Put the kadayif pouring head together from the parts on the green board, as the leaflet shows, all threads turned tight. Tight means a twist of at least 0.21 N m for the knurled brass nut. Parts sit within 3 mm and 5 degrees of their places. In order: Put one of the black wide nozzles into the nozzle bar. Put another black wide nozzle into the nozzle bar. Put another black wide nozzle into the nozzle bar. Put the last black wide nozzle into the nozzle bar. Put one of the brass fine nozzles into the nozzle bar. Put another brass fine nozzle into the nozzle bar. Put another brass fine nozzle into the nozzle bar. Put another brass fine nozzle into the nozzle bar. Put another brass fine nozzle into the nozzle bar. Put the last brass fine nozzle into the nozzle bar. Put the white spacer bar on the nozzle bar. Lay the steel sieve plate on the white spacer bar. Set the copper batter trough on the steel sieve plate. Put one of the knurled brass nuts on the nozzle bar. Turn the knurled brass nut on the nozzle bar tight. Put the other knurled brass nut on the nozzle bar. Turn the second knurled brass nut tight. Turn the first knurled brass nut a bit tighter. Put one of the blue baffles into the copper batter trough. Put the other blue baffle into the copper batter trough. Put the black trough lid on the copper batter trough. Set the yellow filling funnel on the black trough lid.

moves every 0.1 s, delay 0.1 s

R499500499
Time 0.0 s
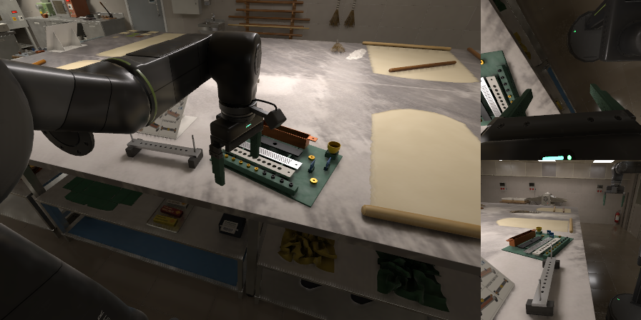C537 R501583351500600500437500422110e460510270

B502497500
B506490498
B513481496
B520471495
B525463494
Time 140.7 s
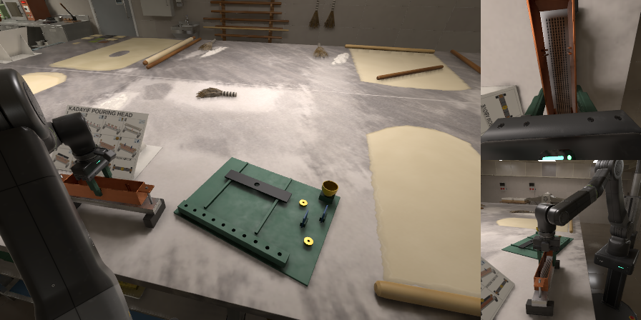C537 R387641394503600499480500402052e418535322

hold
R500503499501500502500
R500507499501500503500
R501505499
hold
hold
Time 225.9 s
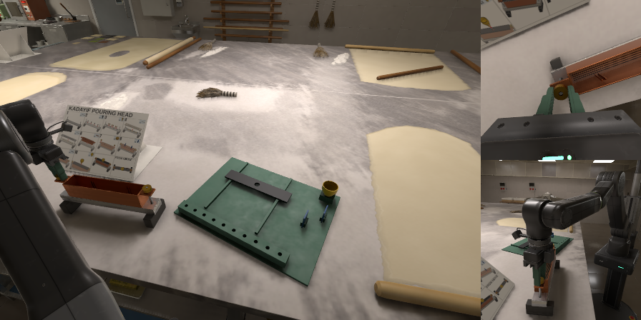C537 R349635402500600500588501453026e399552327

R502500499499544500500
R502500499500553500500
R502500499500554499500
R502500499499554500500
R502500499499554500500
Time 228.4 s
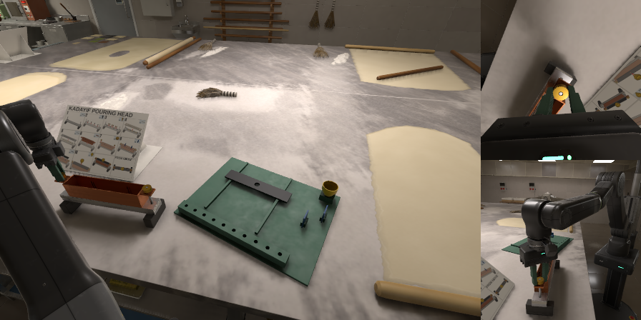C537 R349635402500600500462500593028e399553327

hold
hold
R501500498500501500513
hold
hold
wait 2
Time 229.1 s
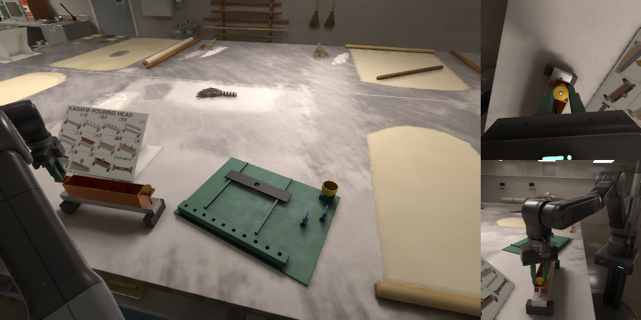C537 R349635402500600500472500596028e399552327

hold
R500494500
R500486500
R506481498500498500500
R517481496500495500500
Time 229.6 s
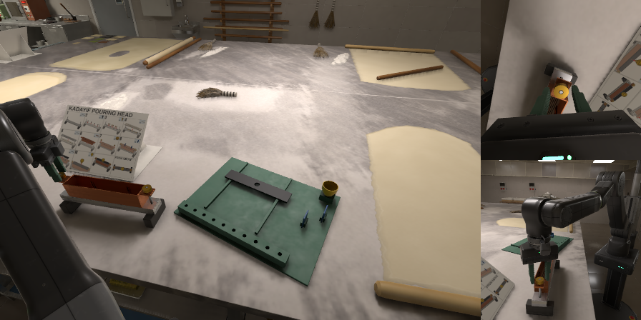C537 R349632402500600500473500596040e399552327

R531484493500488500500
R543489491500479500500
R552493489500473500500
R555496488500471500500
R555496488500471499500
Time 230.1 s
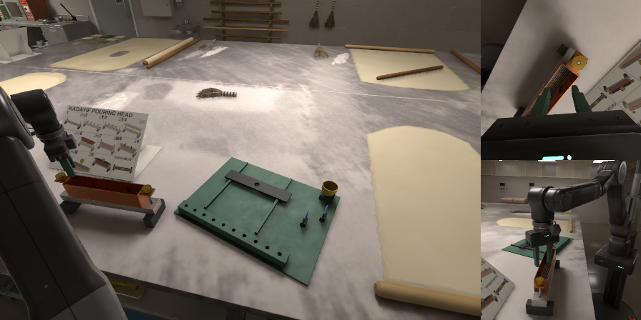C537 R366626398500600500446500584040e411539322

R554497489500472499500
R554499489500472500500
R555500488500471500500
R555500488500471499500
R554500488500471499500
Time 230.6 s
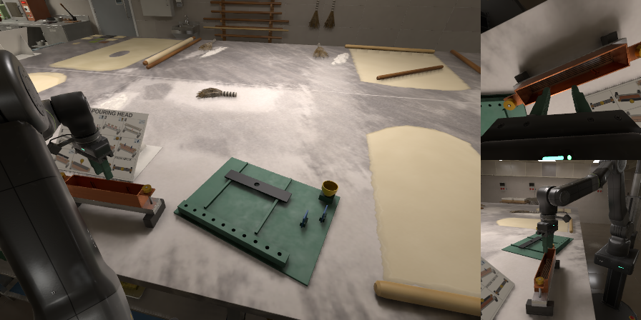C537 R396625392499600500410499544040e427526314

R553502489500472499500
R551504489500473499500
R541505491500478499500
R528506493500484500500
R516505496500490500500
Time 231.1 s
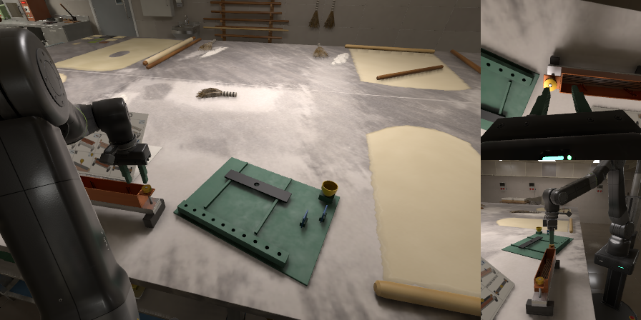C537 R422627387500600500400500496040e439521309

R506502498500496499500
hold
hold
hold
R501507499
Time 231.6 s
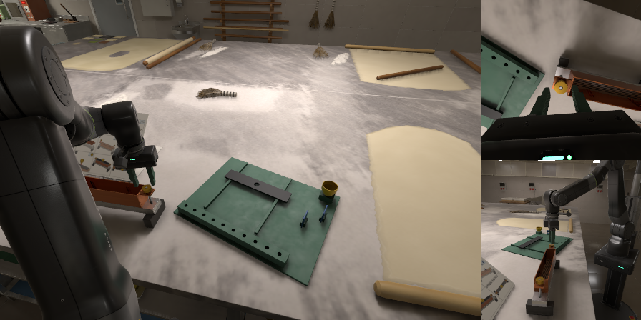C537 R427628386500600500401500487040e441520309

R501513499
R500514499
R500511499
R500506498
hold
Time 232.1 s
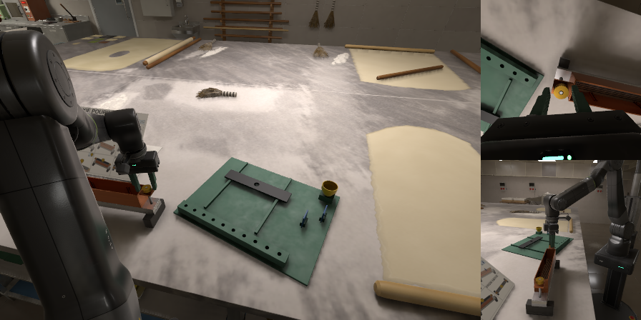C537 R427634386500600500401500487040e440522312

R500499499
R500499499500500500460
hold
hold
hold
hold
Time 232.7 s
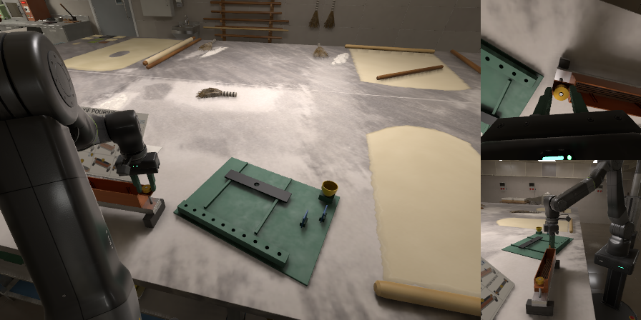C537 R426635386500600500401500487026e439522312

hold
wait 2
R501499499500521500500
R501499499500538500500
R501499499500528500500
R501499499500511500500
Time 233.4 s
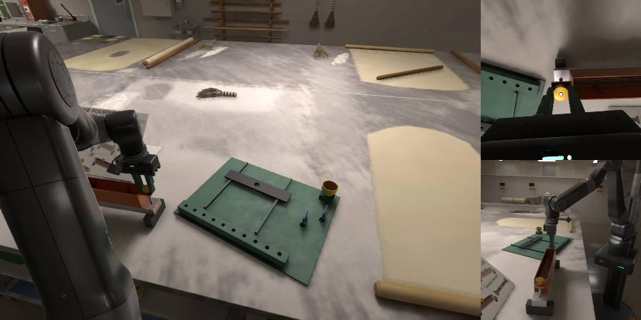C537 R427635386500600500402500520026e440522312

hold
hold
R501499499500521500500
R501499499500538500500
R501499499500529500500
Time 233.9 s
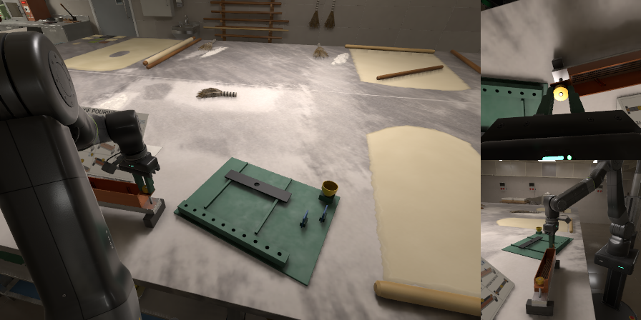C537 R427635386500600500409500542026e440522312

hold
hold
R501499498501502500500
hold
hold
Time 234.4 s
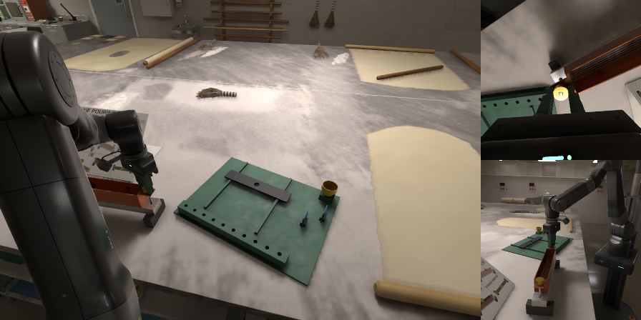C537 R427635386500600500418500557026e440522312

R501499499500521500500
R501499499500539500500
R501499498500530500500
hold
hold
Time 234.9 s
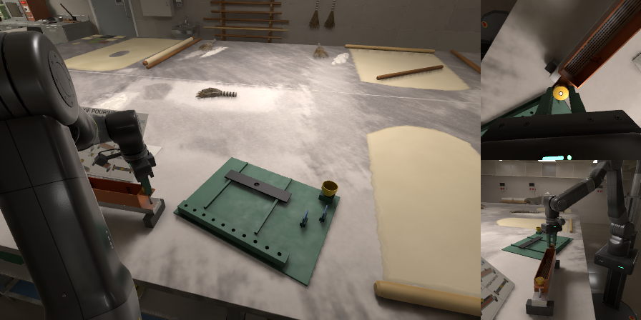C537 R427635387500600500444500583028e440522312

hold
R501499498500501500513
hold
hold
hold
hold
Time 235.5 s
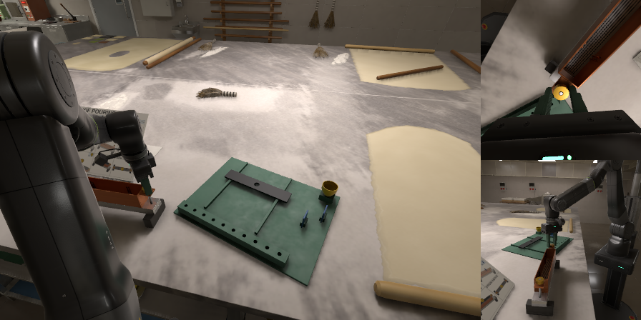C537 R427635386500600500445500584041e440522312

hold
R500496499
R500488499
R504482498500499500484
R512480497
R526485497500498500500
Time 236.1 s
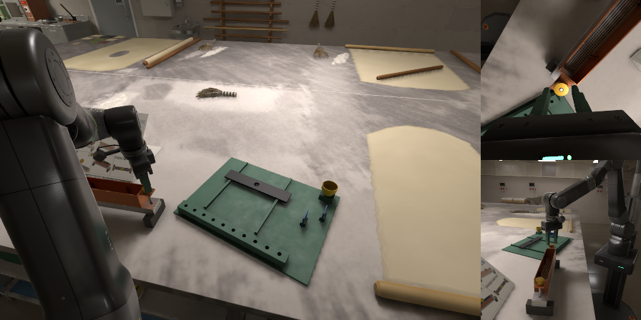C537 R427630386500600500445500583040e441521310

R540493497500496500500
R549500496500496500500
R552503496500495499500
R553505495500495499500
R552506495500495500500
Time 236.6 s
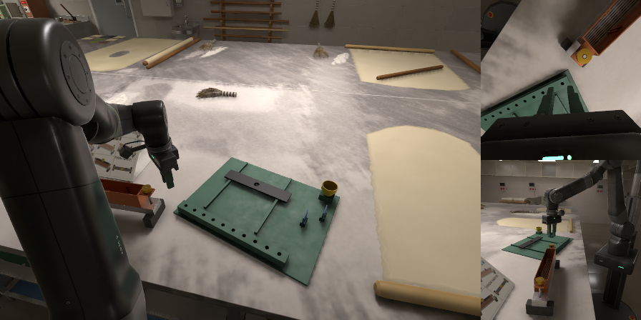C537 R448627385500600500439500579024e449518307

R552507495500495500500
R552508495500495499500
R552508495500495499500
R552508496500495499500
R552508496500495499500
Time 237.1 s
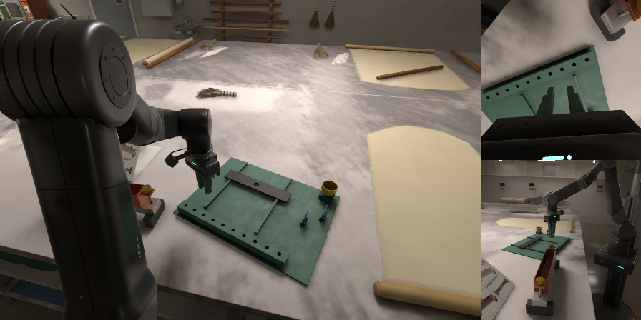C537 R477632383499600500432500573024e459519310

R551509496500495499500
R551509495500495499500
R551510495500495500500
R551510496500495500500
R551510496500495499500
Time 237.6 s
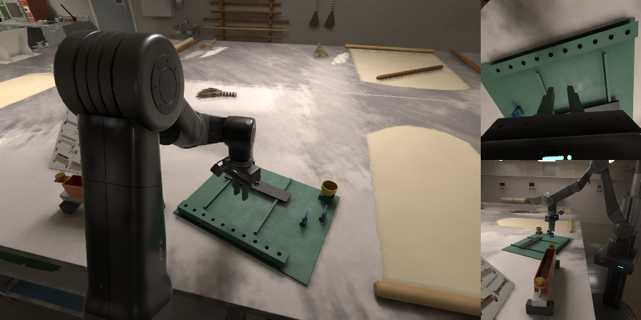C537 R505637381499600500425500566024e471522315

R551511496501495499500
R551512495501495499500
R551511495500495499500
R551512496500495499500
R548513497500496500500
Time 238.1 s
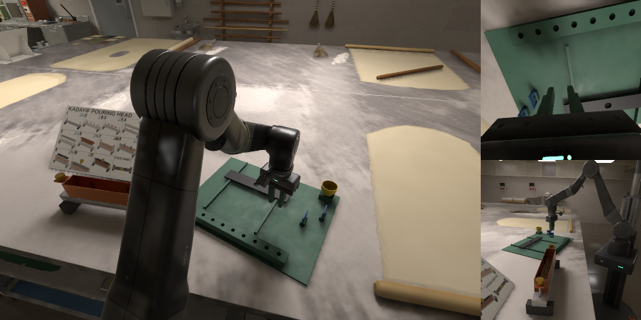C537 R533643379500600500419500559024e486529321

R545513496500496500500
R537512496500496499500
R525510498500497499500
R513506499
hold
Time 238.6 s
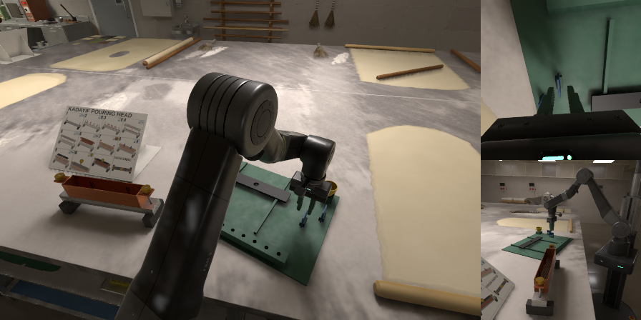C537 R554650377499600500415500552024e499538326

R500500499
hold
hold
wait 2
R497500500
hold
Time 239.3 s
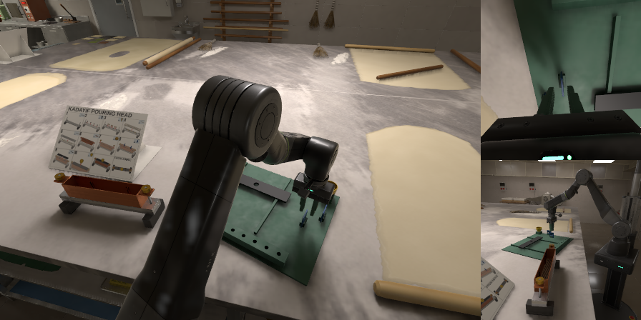C537 R556651377500600500415500552024e500538326

hold
hold
R499506500
R499513500
R499516500
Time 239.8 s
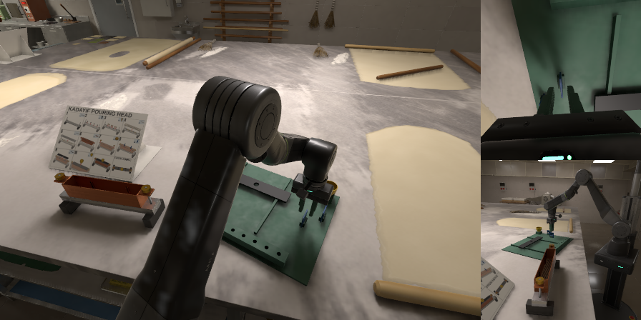C537 R555653378500600500415500552024e500539327

R499514499
R499508499
hold
hold
R499500500500500500476
hold
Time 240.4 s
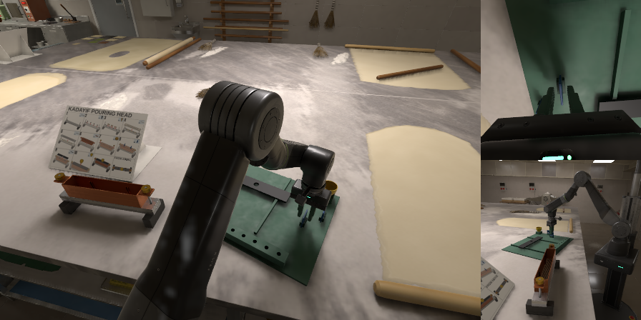C537 R555658377500600500415500552024e502541329

hold
hold
hold
hold
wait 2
R499490499
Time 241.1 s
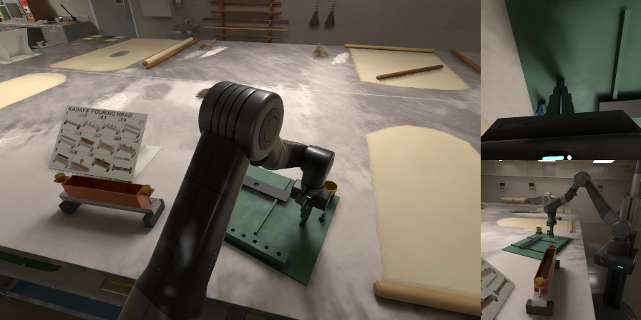C537 R555658378500600500415500552003e502541329

R498480499
R489469500501499499500
R478462502501498499500
R465463503500497500500
R455469504500497500500
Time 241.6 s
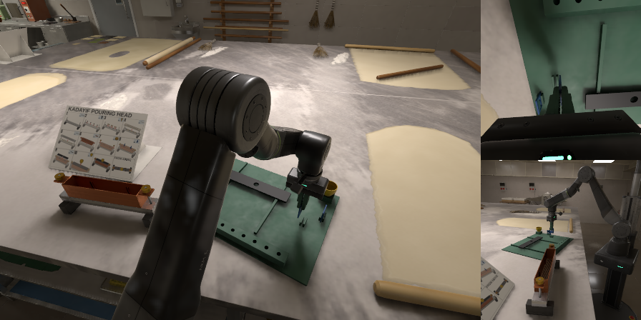C537 R549644378501600501414500551003e496534324

R449475505501497500500
R447479505501497500500
R447483505501497500500
R446485505501497500500
R445486505501497500500
